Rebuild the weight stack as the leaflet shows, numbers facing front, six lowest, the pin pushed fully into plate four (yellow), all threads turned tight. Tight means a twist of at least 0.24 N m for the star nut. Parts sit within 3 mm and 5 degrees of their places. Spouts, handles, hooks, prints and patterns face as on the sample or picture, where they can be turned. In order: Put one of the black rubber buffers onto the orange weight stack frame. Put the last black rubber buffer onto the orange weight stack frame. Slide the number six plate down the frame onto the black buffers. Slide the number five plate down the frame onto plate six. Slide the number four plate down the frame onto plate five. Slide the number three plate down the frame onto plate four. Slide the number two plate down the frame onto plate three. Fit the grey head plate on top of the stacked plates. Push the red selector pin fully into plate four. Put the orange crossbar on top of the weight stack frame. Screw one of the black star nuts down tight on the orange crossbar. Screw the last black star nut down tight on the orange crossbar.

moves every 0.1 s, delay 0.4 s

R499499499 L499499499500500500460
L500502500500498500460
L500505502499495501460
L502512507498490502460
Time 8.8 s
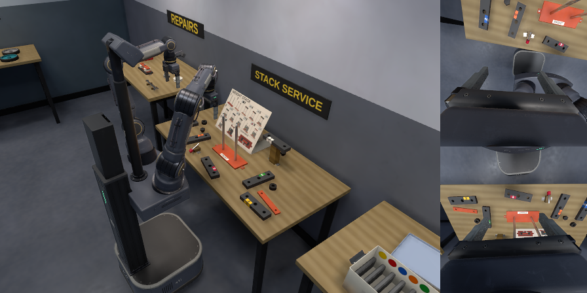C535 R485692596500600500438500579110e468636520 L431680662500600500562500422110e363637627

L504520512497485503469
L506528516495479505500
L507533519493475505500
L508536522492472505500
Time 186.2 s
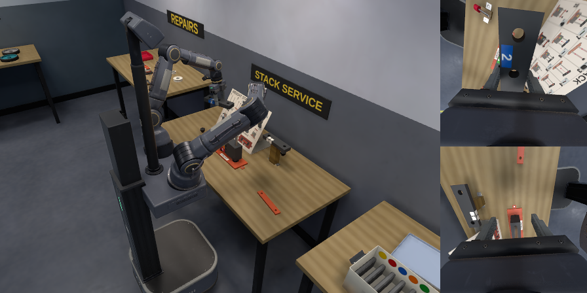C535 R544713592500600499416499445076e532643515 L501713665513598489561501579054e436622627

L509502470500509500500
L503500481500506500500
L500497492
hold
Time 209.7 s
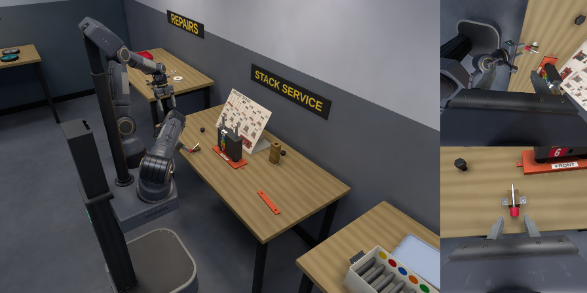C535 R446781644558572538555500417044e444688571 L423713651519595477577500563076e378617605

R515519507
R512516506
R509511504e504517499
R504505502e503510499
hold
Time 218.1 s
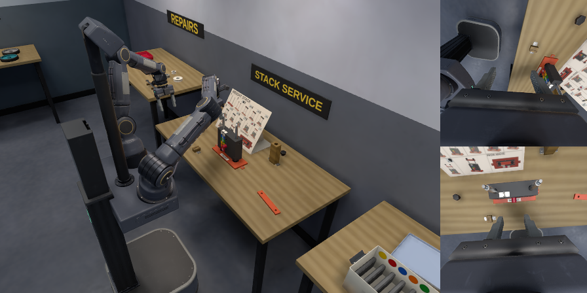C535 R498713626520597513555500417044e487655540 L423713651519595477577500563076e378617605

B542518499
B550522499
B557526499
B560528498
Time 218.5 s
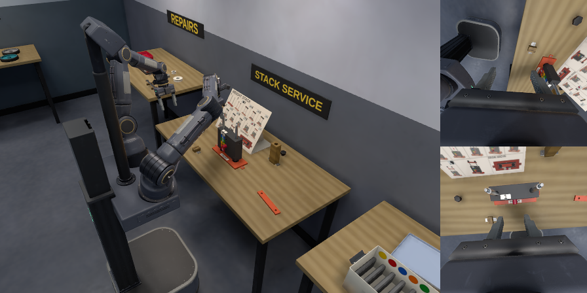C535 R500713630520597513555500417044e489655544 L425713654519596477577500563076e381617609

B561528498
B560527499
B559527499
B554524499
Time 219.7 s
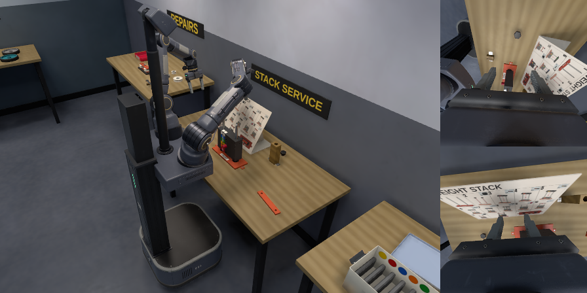C535 R538713688520597513554500416044e527655602 L463713713519595477578500562076e418617668

hold
hold
hold
R500502492500502500510
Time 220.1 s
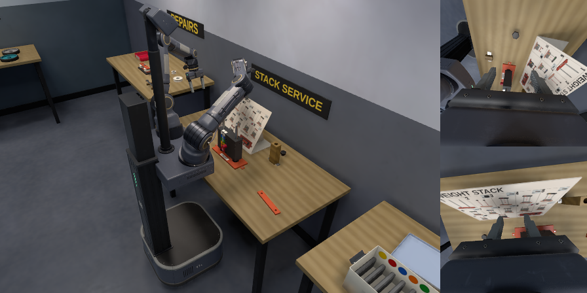C535 R538713688520597513554500416044e527655602 L463713713519595477578500562076e419617668

R502505485500504500500
R504510472500507501500
R505514462499510502500
R507518453499512502500
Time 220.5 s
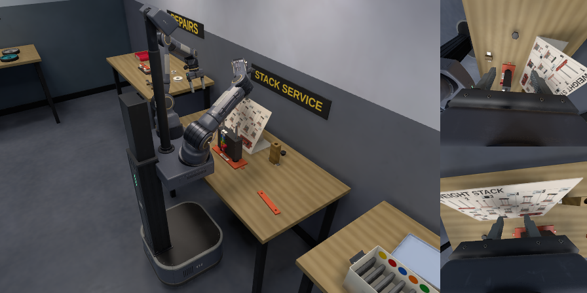C535 R538713688520597513554500416044e527655602 L464713713519595477578500562076e419617668

R508520448499514502500
R508521446499515502500e516491462
R508521446499515502500e514493463
R508522446499515502500
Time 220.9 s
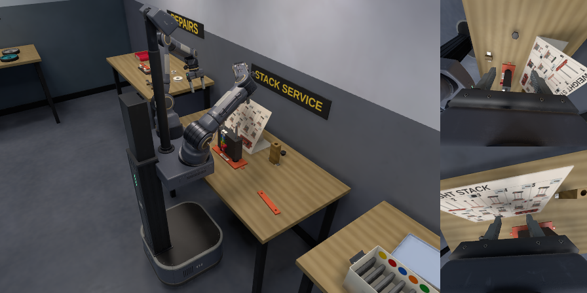C535 R540718678520597510546500411054e531652594 L464713713519595477578500562076e419617668

R508521447500515502500
R508521446500516503500
R507520447499515503500
R507521448499515502500
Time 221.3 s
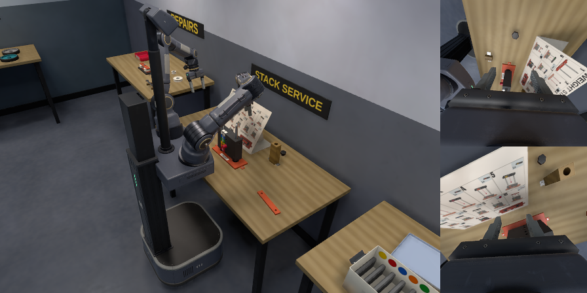C535 R544728654519598505524500403054e539646574 L464713713519595477578500562076e419617668

R508521447500516502500e502497467
R508520448500516502500
R508521446500517503500
R507521448500517503500
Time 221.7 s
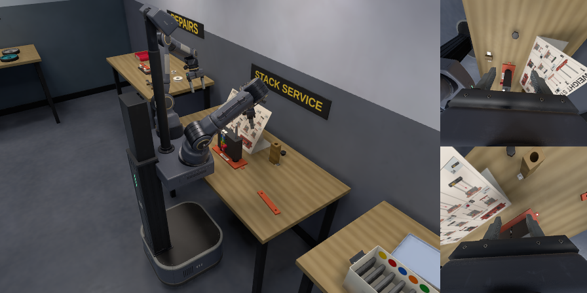C535 R547736634516599501504500400054e540644563 L464713713519595477578500562076e419617668

R508522447500517502500
R508521448501517502500
R508521448501517502500
R508522448501517502500
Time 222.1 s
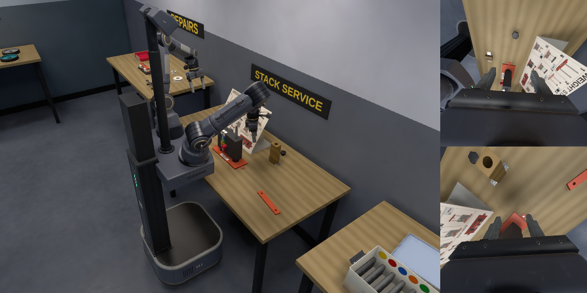C535 R550745613513599498481500402054e540642550 L464713713519595477578500562076e419617668

R508522448501517502500e498506472
R509522448501518502500
R508522449501517502500
R508522449502517502500
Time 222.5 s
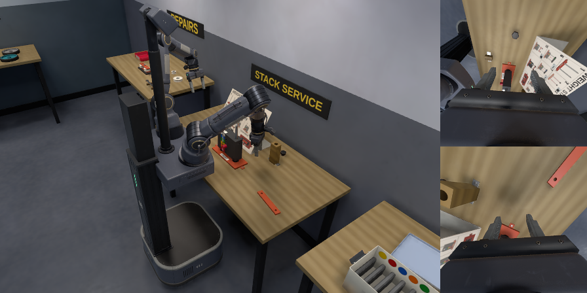C535 R554755588508600496454500411054e538641535 L464713713519595477578500562076e419617668

R508522448502518502500
R509522449501518501500
R509522450501518501500
R508520454502516501500
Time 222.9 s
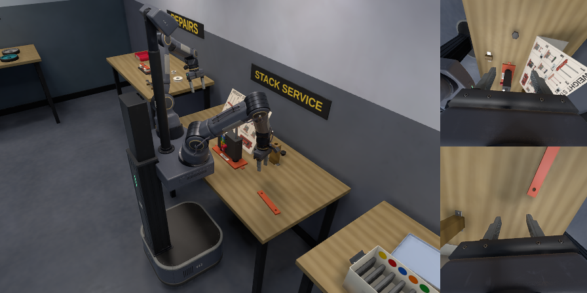C535 R558764569505600496436500424054e537643527 L464713713519595477578500562076e419617668

R507516460502514501500
R505512471501510500500
R503507482500506500500
R501503492500503500500
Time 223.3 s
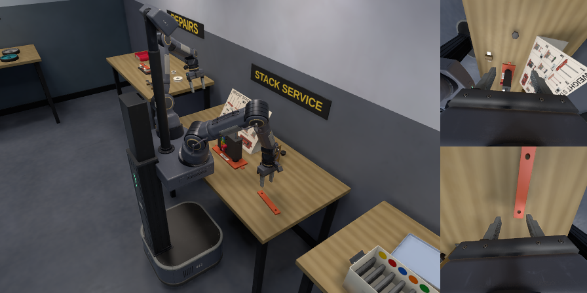C535 R562774548501600498418500443054e536648517 L464713713519595477578500562076e419617668

hold
hold
hold
hold
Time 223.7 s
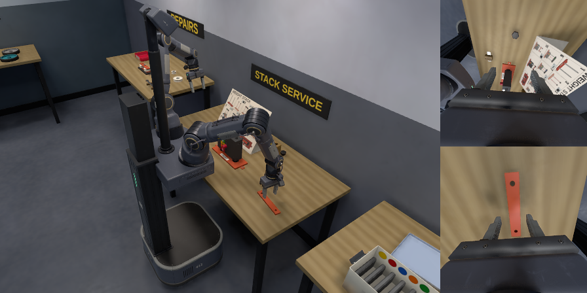C535 R564779535500600500410500456054e535652509 L464713713519596477578500562076e419617668

R498499500
R498499501
hold
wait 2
R499504500
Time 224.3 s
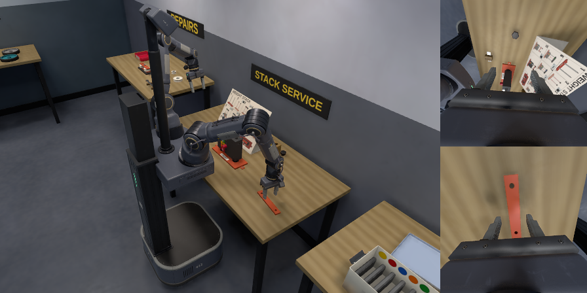C535 R564779534500600500410500457054e535652509 L464713713518596477578500562076e419617668

R498509500e505509498
R498516501
R498521501
R499521500
R499517500
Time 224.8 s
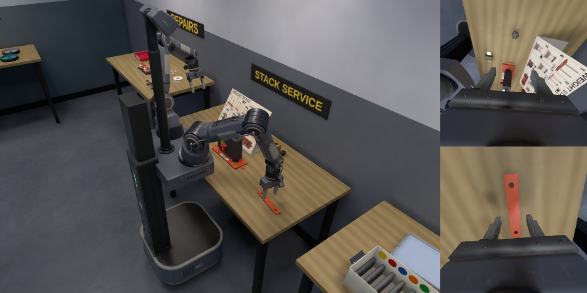C535 R564781535500600500410500457054e536654509 L464713713519596477578500562076e419617668

R499512500
R499508500
R499504499
R500501500
